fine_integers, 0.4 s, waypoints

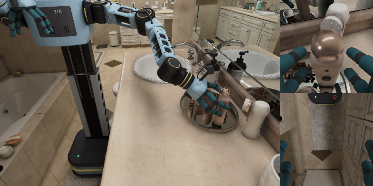R 345 16 1288, 0 0 -100, 0 100 0, 112, tips 19 -66 131, 19 66 131, -19 66 131, -19 -66 131. L 558 709 1056, 29 81 -50, 94 -34 0, 58, tips 19 37 131, 19 -37 131, -19 -37 131, -19 37 131. Camera 1031 431 1420, -84 -1 -54, 1 100 -5
34534,1595,128770,6,31396,-40,11170,1857,-6584,13116,1857,6568,13122,-1857,6568,13122,-1857,-6568,13122,55760,70866,105554,-18956,-13289,-10881,5833,1856,3742,13078,1857,-3710,13115,-1857,-3723,13142,-1857,3741,13131

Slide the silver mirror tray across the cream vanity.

34520,1598,128778,6,31406,-22,11170,1857,-6583,13117,1857,6567,13123,-1857,6567,13123,-1857,-6567,13123,53829,64005,107182,-21001,-11623,-10278,5915,1856,3752,13081,1857,-3805,13110,-1857,-3819,13136,-1857,3846,13130
